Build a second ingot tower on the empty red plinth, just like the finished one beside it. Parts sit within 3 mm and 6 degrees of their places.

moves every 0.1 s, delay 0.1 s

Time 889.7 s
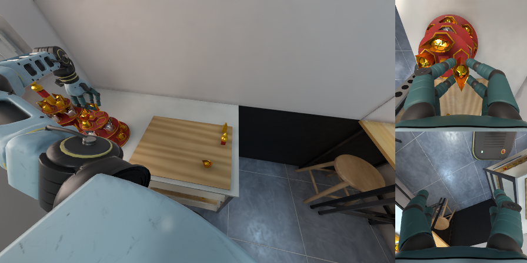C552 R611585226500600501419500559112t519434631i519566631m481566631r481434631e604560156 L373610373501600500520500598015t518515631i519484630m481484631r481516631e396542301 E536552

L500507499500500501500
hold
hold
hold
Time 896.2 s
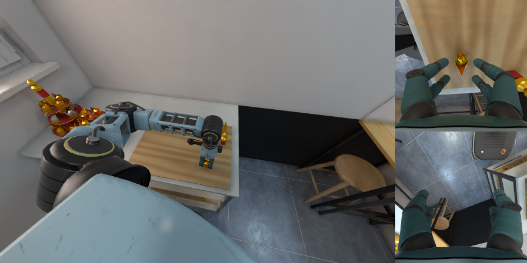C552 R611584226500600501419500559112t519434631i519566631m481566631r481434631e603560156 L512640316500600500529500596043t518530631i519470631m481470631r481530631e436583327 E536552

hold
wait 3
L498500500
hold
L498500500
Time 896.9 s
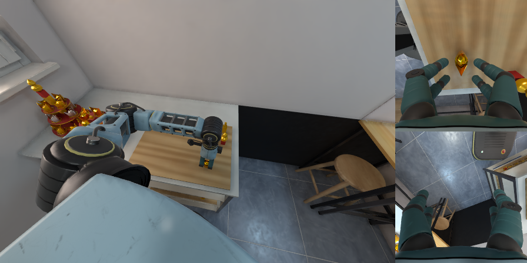C552 R611584226500600501419500559112t519434631i519566631m481566631r481434631e604560156 L512641316500600500529500596043t518530631i519470631m481470631r481530631e436583327 E536552

hold
hold
L498510500t500489500i500511500m500512500r500489500
L498520501
L497527501t500489500i500511500m500512500r500489500
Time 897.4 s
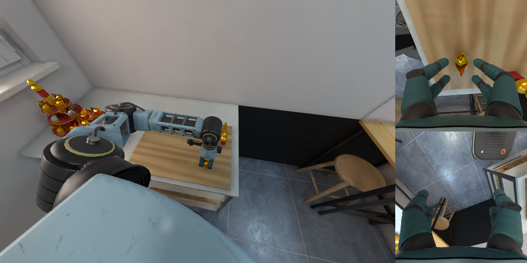C552 R611584226500600501419500559112t519434631i519566631m481566631r481434631e604560156 L512641317500600500529500596039t518527631i519472631m481472631r481528631e436583327 E536552

L497526500t500499500i500503500m500503500r500497500
L498519500500500500500t500499500i500502500m500502500r500498500
L498512500m500501500
Lt500498500i500502500m500503500r500498500
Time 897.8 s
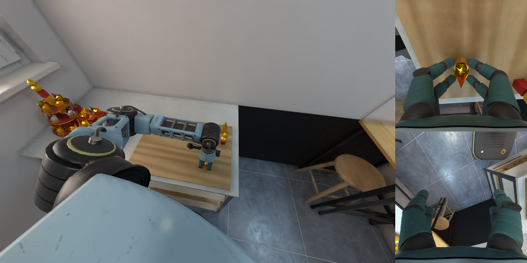C552 R611584226500600501419500559112t519434631i519566631m481566631r481434631e604560156 L511649317500600500529500596022t518519631i519481631m481482631r481519631e436586325 E536552

L499503500m500503500
hold
Lt500499500i500502500m500502500r500498500
hold
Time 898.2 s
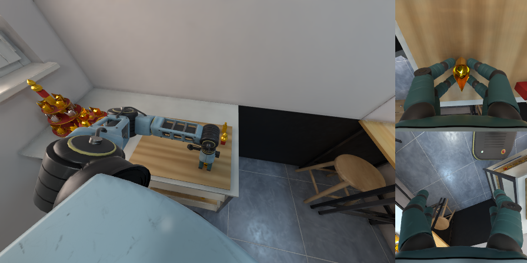C552 R611584226500600501419500559112t519434631i519566631m481566631r481434631e604560156 L511651317500600500528500596018t518517631i519483631m481485631r481517631e436586325 E536552

Lm500502499
Lt500498499i500502499m500503499r500498499
L499498499
L498491500500501500500t500499500
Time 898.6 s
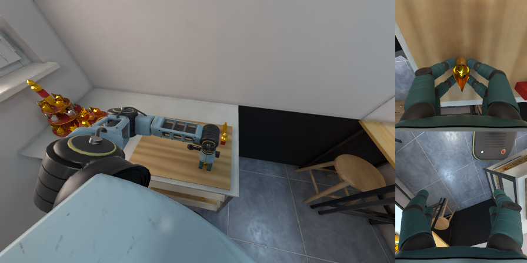C552 R611584226500600501419500559112t519434631i519566631m481566631r481434631e604560156 L511651317500600500528500596016t518516630i519484630m481486631r481516631e436586325 E536552

L495483502500502500500i500501500
L483475508500506500500
L470472514500511500500
L456471521500516500500
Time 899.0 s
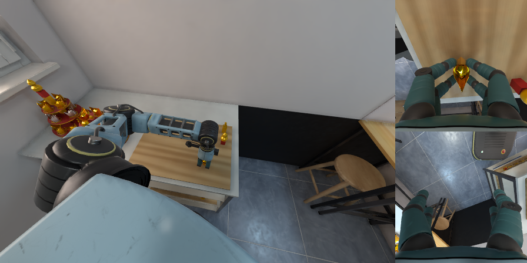C552 R611585226500600501419500559112t519434631i519566631m481566631r481434631e603560156 L509646318500600500532500595016t518516631i519484630m481486631r481516630e434584326 E536552

L446473526500519500500
L439475529500521500500
L437477529500521501500
L436478528500521501500
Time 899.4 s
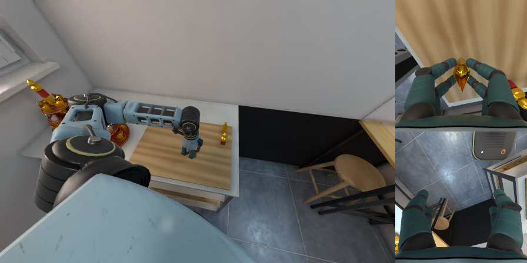C552 R611584226500600501419500559112t519434631i519566631m481566631r481434631e604560156 L492637327501600500551499586016t518516631i519484631m481486631r481516630e419571323 E536552

L435478527500521501500
L434478526500521501500
L434478525500521500500
L434478524500521500500
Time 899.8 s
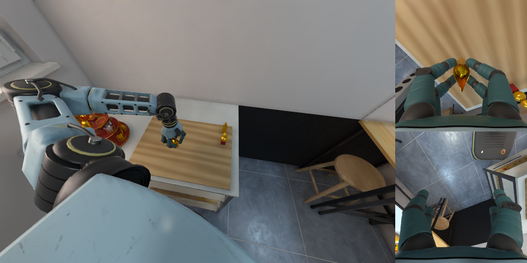C552 R611584226500600501419500559112t519434631i519566631m481566631r481434631e604560156 L471630336500600500570500571016t518516631i519484631m481486631r481516630e403554314 E536552

L434478524500521500500r500499500e480460460
L433478523500521501500e483469461
L433478521500521501500e487474463
L433478520500521501500r500498500
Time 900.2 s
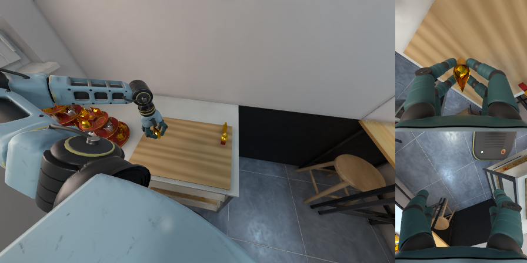C552 R611584226500600501419500559112t519434631i519566631m481566631r481434631e604560156 L450623344500600500585500553016t518516631i519484631m481486631r481516631e396540301 E536552

L432478519500522501500
L432478518500522500500
L432478517500522500500
L432478516501521501500
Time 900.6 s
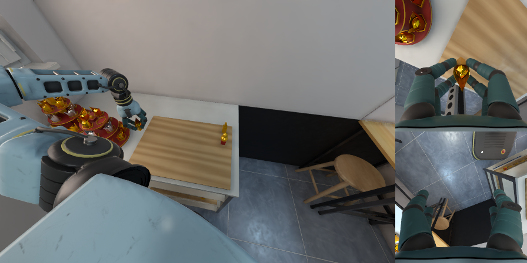C552 R611585226500600501419500559112t519434631i519566631m481566631r481434631e604560156 L428616350500600499595500531016t518516631i519484631m481486631r481516631e393533290 E536552

L432478516501521501500e496499485
L431478514501521501500e496503489
L432479513500521501500
L432481512500521501500
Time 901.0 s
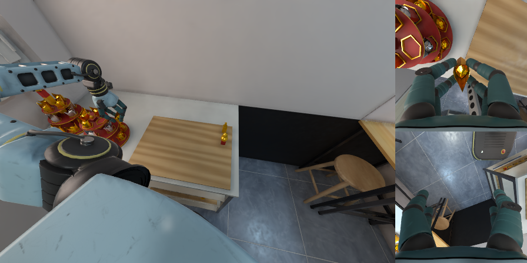C552 R611585226500600501419500559112t519434631i519566631m481566631r481434631e604560156 L406609356501600500600499508016t518516631i519484631m481486631r481516631e392532284 E536552

L436486511500520501500
L445495509500517501500
L457505506500514501500
L473515503500510501500
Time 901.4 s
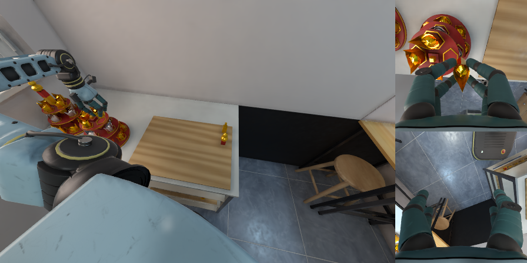C552 R611585226500600501419500559112t519434631i519566631m481566631r481434631e604560156 L386605360501600500599499487016t518516631i519484631m481486631r481516631e391534285 E536552

L485520502
L495518501
L498512500
L500506499
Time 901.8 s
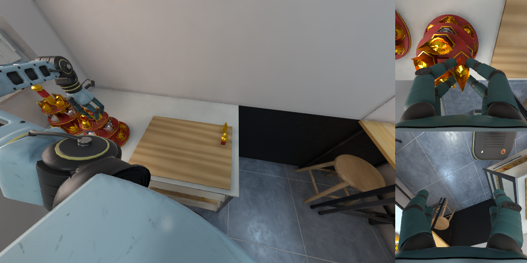C552 R611585226500600501419500559112t519434631i519566631m481566631r481434631e604560156 L381611360501600500598499481016t518516631i519484631m481486631r481516631e392536287 E536552

hold
Lt500499500
hold
hold
hold
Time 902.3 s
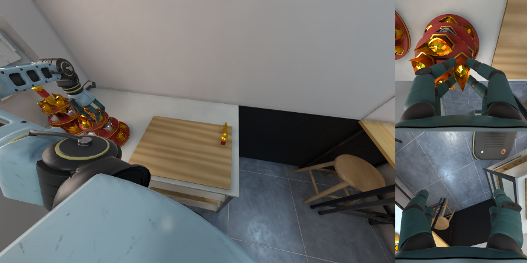C552 R611585226500600501419500559112t519434631i519566631m481566631r481434631e604560156 L381612360500600500598500481015t518516631i519484631m481486631r481516631e391536288 E536552

hold
L501499499t500499499
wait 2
L501499499
hold
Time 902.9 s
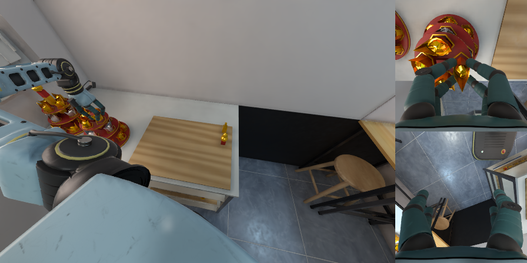C552 R611585226500600501419500559112t519434631i519566631m481566631r481434631e604560156 L381612360500600500598500481015t518516630i519484631m481486631r481516631e391536288 E536552

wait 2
L500504499500502500500
L500508499500504500500r500498499
L500510499500505500500
L500508500
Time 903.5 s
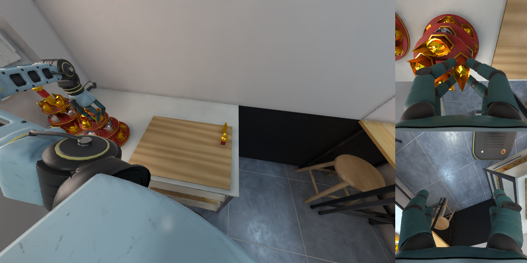C552 R611585226500600501419500559112t519434631i519566631m481566631r481434631e604560156 L381613360500600500598500479015t518516630i519484631m481486631r481516631e391537288 E536552

L500506500
L500503499501501500500
L501502499
hold
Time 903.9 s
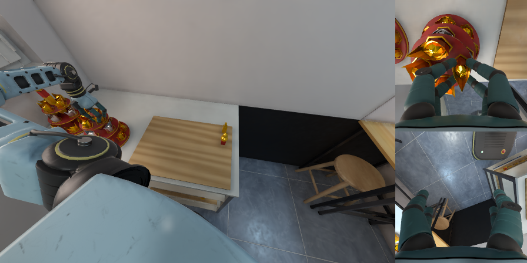C552 R611585226500600501419500559112t519434631i519566631m481566631r481434631e604560156 L381616360500600500597500476015t518516630i519484631m481486631r481516631e392537288 E536552

hold
L500499499
hold
hold
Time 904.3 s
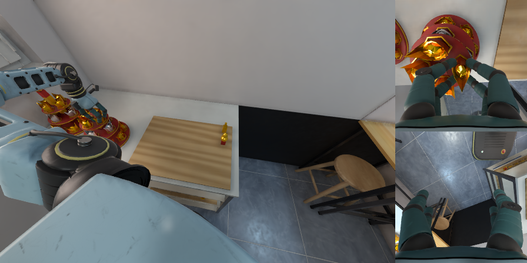C552 R611585226500600501419500559112t519434631i519566631m481566631r481434631e604560156 L381616360500600500597500476015t518516630i519484631m481486631r481516631e391537288 E536552

Lm500501500r500499500
Lt500501500i500501500m500501500r500499500
Lt500502500i500498500m500498500r500502500
Lt500504500i500495500m500496500r500504500
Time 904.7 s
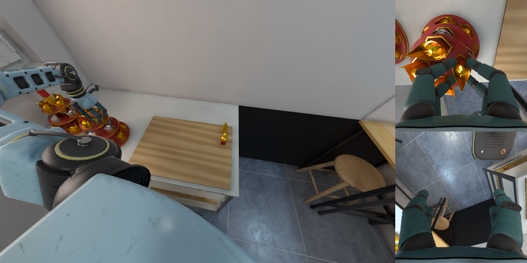C552 R611585226500600501419500559112t519434631i519566631m481566631r481434631e604560156 L381616360500600500597500476016t518517630i519484631m481486631r481516631e391537288 E536552

L500496499t500507500i500492500m500489500r500509500
L500490499i500493500
L500478499r500505500
L501467499t500502500i500497500m500497500e499496494
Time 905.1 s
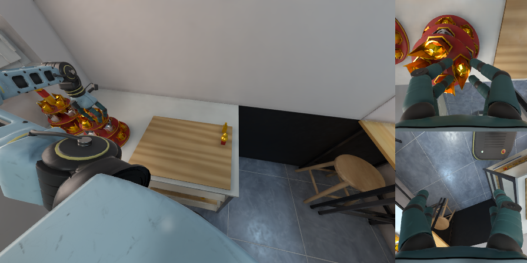C552 R611585226500600501419500559112t519434631i519566631m481566631r481434631e604560156 L381614360500600500597500476030t518523630i519477631m481477631r481524631e391537288 E536552

L507463500500499500500
L516465500500497500500
L533474502500495500500
L549484503499492500500
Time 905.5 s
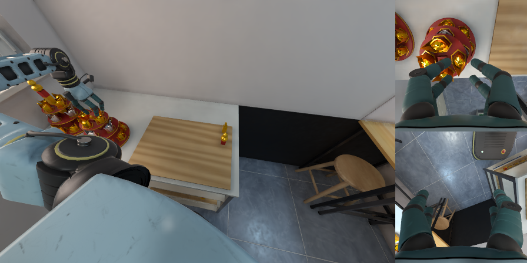C552 R611584226500600501419500559112t519434631i519566631m481566631r481434631e604560156 L384603361500600501597500477033t518525630i519475631m481475631r481525631e391535286 E536552

L561495504499491500500
L567503503500490500500
L569509503500490499500
L570512503500490499500
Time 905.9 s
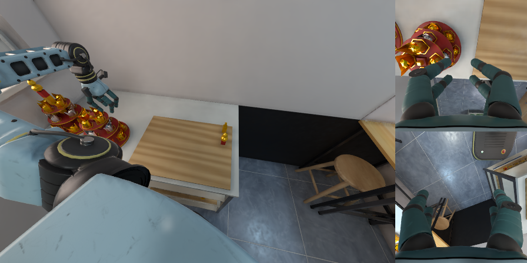C552 R611584226500600500419500559112t519434631i519566631m481566631r481434631e604560156 L403601362499600500599501487033t518525630i519475631m481475631r481525631e392533287 E536552

L570513504500490499500e505513524
L570512504500489499500
L570512504500489499500
L570512504500489499500
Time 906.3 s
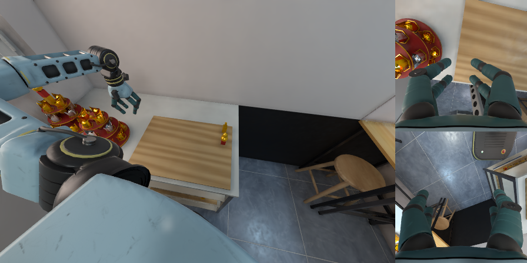C552 R611584226500600501419500559112t519434631i519566631m481566631r481434631e604560156 L429606364499600500600501500033t518525630i519475631m481475631r481525631e395537297 E536552

L570512503500490499500
L570512503501490499500
L570512503501490499500
L570512503501490499500
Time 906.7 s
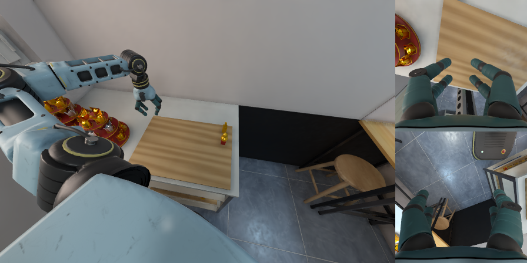C552 R611584226500600501419500559112t519434631i519566631m481566631r481434631e604560156 L448609365499600500599501511033t518525630i519475631m481475631r481525631e398544306 E536552

L570512503500490499500
L570512504500489499500
L570512503500489499500e546538535
L570512503501490500500
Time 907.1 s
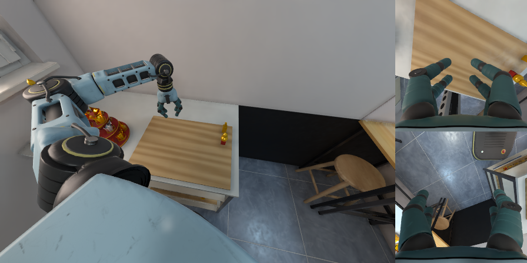C552 R611584226500600501419500559112t519434631i519566631m481566631r481434631e604560156 L471614366500600499597501522033t518525630i519475631m481475631r481525631e409558319 E536552

L570511503501490500500
L570511503501490500500
L569511503501490499500
L569512504501490499500
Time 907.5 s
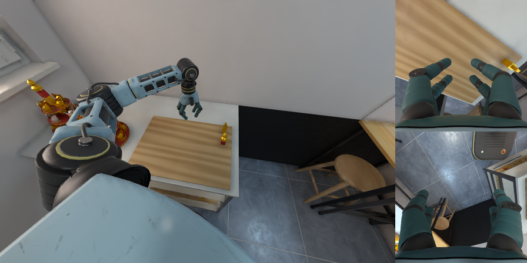C552 R611585226500600501419500559112t519434631i519566631m481566631r481434631e604560156 L494618367499600499594501534033t518525630i519475631m481475631r481525631e426568328 E536552

L569512504501490500500
L569513504501490500500
L569513503502490500500
L567514503502490499500
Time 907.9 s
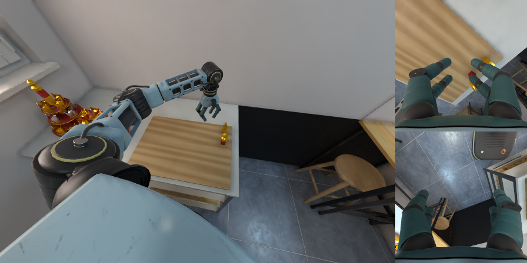C552 R611585226500600501419500559112t519434631i519566631m481566631r481434631e603560156 L516622369499600499590501544033t518525630i519475631m481475631r481525631e447574333 E536552

L561516503502491499500
L552519503501492499500
L536521502501494499500
L522520502502495499500
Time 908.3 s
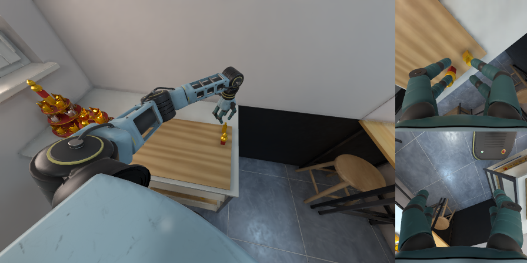C552 R611585226500600501419500559112t519434631i519566631m481566631r481434631e603560156 L536627370499600499585501553033t518525630i519475631m481475631r481525631e468574332 E536552

L509517501
L502512501
hold
hold
